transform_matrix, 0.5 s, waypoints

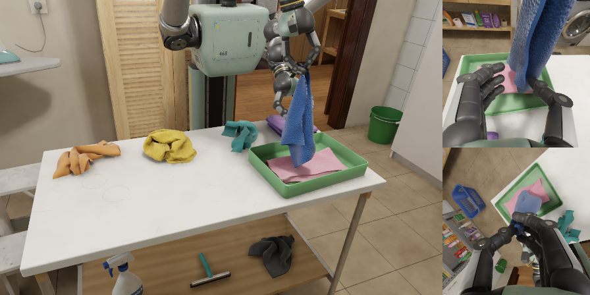R 653 -53 1133, 23 23 -95, -53 -78 -32, 3, tips 0 -6 142, 23 2 144, 0 15 148, -23 6 145. L 606 -12 964, 81 -13 -58, -16 -99 0, 41, tips 0 30 145, 23 -28 147, 0 -28 147, -23 -28 147. Base. Camera 1327 -592 1374, -78 36 -51, 40 92 3
right matrix: 0.815 -0.531 0.231 0.653 -0.576 -0.784 0.231 -0.053 0.058 -0.322 -0.945 1.133; gripper: 0.003; thumb: 0.000 -0.006 0.142; index: 0.023 0.002 0.144; middle: 0.000 0.015 0.148; ring: -0.023 0.006 0.145
left matrix: 0.570 -0.158 0.806 0.606 -0.089 -0.987 -0.131 -0.012 0.817 0.003 -0.577 0.964; gripper: 0.041; thumb: 0.000 0.030 0.145; index: 0.023 -0.028 0.147; middle: 0.000 -0.028 0.147; ring: -0.023 -0.028 0.147
base: 0.000 0.000 0.000

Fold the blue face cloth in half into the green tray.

right matrix: 0.816 -0.530 0.231 0.652 -0.576 -0.785 0.231 -0.053 0.059 -0.321 -0.945 1.133; gripper: 0.000; thumb: 0.000 0.001 0.139; middle: 0.000 0.005 0.144; ring: -0.023 0.004 0.144
left matrix: 0.570 -0.159 0.806 0.624 -0.089 -0.987 -0.132 -0.010 0.817 0.004 -0.577 0.962
